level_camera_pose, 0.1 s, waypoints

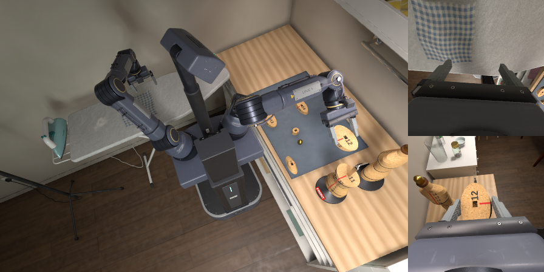R 377 859 391, 26 64 -72, -94 0 -34, 71. L -521 959 849, 0 100 0, 94 0 34, 110. Base. Camera 1260, -17 87 46, 98 19 0
R594715348526564428406500466071 L370740462500600500594500534110 B500500500

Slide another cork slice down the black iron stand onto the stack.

R600716332526564428406500466067
